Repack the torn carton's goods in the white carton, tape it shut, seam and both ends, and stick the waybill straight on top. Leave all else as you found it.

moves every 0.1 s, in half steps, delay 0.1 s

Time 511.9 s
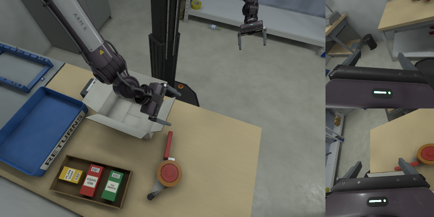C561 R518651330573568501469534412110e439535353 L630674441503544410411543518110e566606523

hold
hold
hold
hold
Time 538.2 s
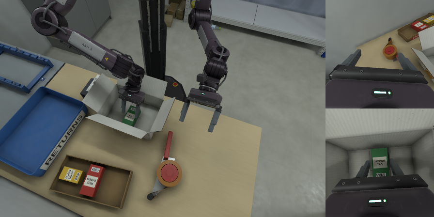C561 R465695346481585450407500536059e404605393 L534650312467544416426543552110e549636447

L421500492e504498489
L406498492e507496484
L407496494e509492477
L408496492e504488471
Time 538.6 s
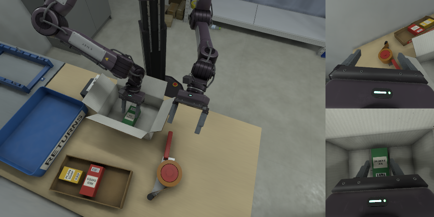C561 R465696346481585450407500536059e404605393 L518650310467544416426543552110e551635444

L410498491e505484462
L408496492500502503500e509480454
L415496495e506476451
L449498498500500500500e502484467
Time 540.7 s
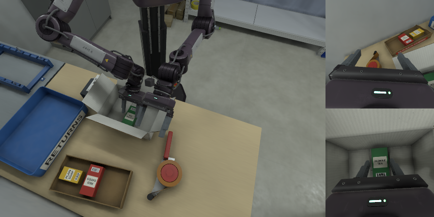C561 R465695346482585450407501536059e403614395 L493649307466544417426543552110e552639433

Re506544501 Le497532490
Re507542499 Le497528490
Re509536498 L503498503e498524491
R501500502e509526495 L503498503e496518493
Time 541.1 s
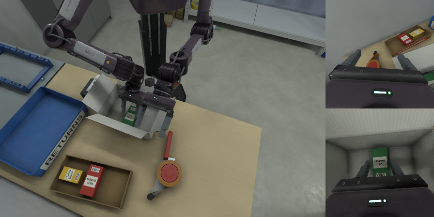C561 R465695346482585450407501536059e404621395 L493649307466544417426543552110e552645432

Re507516496 L501500502e498510494
hold
hold
hold
hold
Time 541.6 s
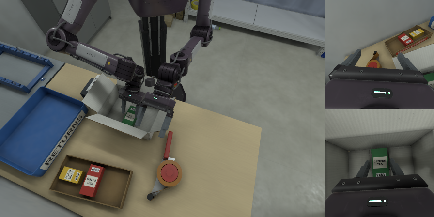C561 R465695346481585450407500536059e405625395 L493649307466544417426543552110e552647431

R492478494 L515500506496504493500e503502503
R484456484500498500500e490472485 L528500508494506484500e504506507
R482448481e485438463 L533498509495506481500e505506509
R475442479500498500537e481414458 L536498509492508478500e503506510
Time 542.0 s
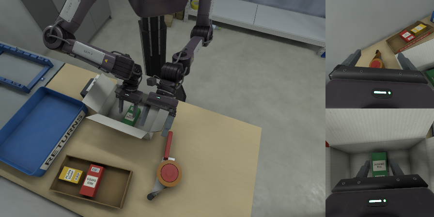C561 R463690344482585450406501535059e403623394 L496649308467544416432550553110e553648432

R467426473e475406469 L544500510490512472500e510508512
R465418470501498502500e472410484 L551500512491514466500e528504508
R463414468501496502500e472420497 L554500512491512466500e544500503
R464416465500496500500e471430509 L553500514489512468500
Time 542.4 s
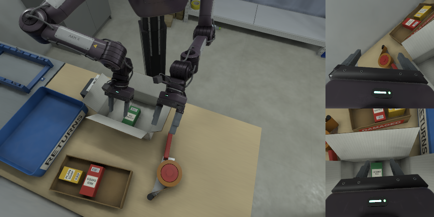C561 R454671336483585450405500533071e396599387 L508650310470546416453569554110e559650436

R462422464500496500500e475432513 L551500515491514466500
R457434460e476442517 L551498512491514466500
R448450452500498500500e473458524 L553498514491512466500
R440474446500496500500e473482530 L551500515491512466500
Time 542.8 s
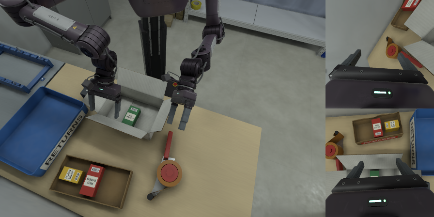C561 R444657326484585450405500531096e390586392 L519650313474547416478582552110e571649437

R436494441500496500500e480498526 L550500516491514466500
R439516444500496500500 L548500517492514468500
R445536449498496501500 L548500517493514467500
R450554455 L549500519493514467500
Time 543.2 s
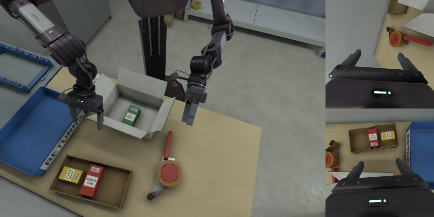C561 R432659315486585450404500528096e386586396 L529650315477548415503587548110e579648439

R454568460498496501500 L549500519493514467500
R460576463 L548498520493512467500
R460578463499496498500 L546498522493512467500
R461580465499496498500 L546500522493514467500e549476512
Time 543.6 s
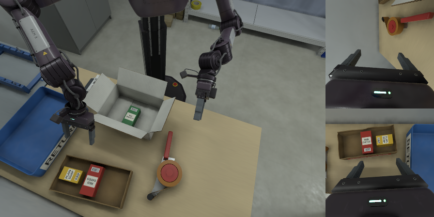C561 R422674305486585449403500525096e386589397 L539650319481549415530585542110e589644443

R461580465498496501500 L546498522493514467500
R471560474 L546500522495514465500
R487526490 L543500521495514465500
L543498524495514465500
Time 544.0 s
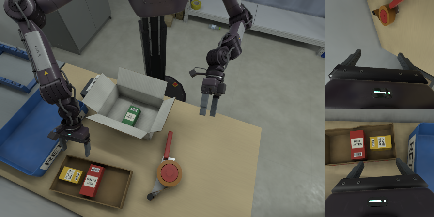C561 R414689297487585449403499523096e390594393 L549651324485550415557575534110e600639447

R504498505 L542498525496514467500
L540498524496516467500
L542500523496516467500
L540500524496514467500e535466518
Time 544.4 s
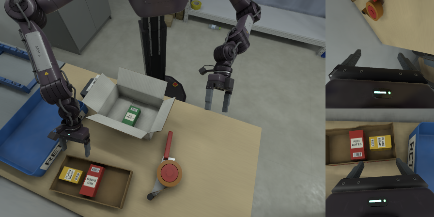C561 R414689298487585448403500523096e390595393 L558650329488551415578558524110e608633452

L539500525498514466500
L539498525498514466500
L539500525496514467500
L537500524496516467500
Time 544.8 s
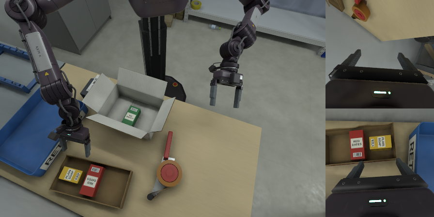C561 R414689298487585449403500523096e390595393 L567651334492552415592536513110e616626457

L536500525499516467500
L536500525499514467500
L533500525498514466500
L533500525499516464500
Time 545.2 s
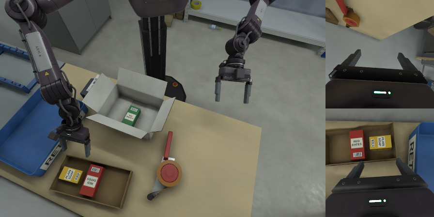C561 R414689298487585449403500523096e390595393 L575651339495552415599511501110e621619463

L533498525500516466500
L533498525499516467500
L530500524499516467500
L522500521500512474500
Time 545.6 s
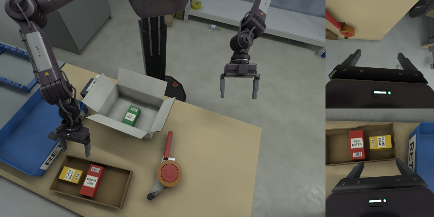C561 R414689298487585449403500523096e390595393 L582651344499553415597481487110e625610469

hold
L503498503
L501498502500500500500
L501498502
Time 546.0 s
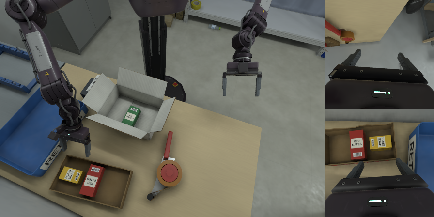C561 R414689298487585449403500523096e390595393 L584651345499553415596476484110e626609470

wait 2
R501496504
hold
R500496503
hold
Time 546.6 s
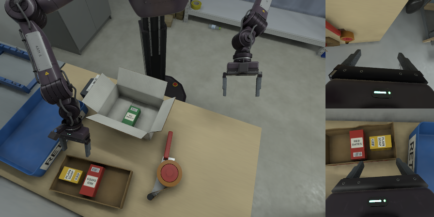C561 R414689298487585449403500523096e390595393 L584651345499553415596476484110e626609470

hold
L513500513500508487500
L523500522500514472500
L527498527500516466500
L529498526500516466500
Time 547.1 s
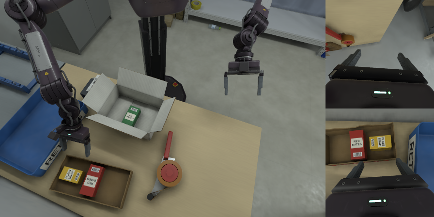C561 R414689298487585449403500523096e390595393 L586651347500553415592466479110e627606473

L527500524500516466500
L525500524502518467500
L523500522502518467500
L523498522502516467500
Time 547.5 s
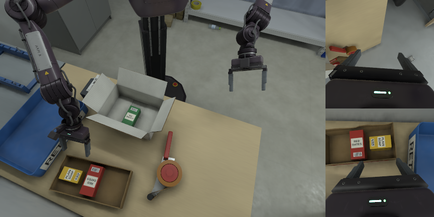C561 R414689298487585449403500523096e390595393 L592651352503554416576444467110e628599477

L522498523502516467500
L522500523502518467500
L521500522502518467500
L519498520502518467500
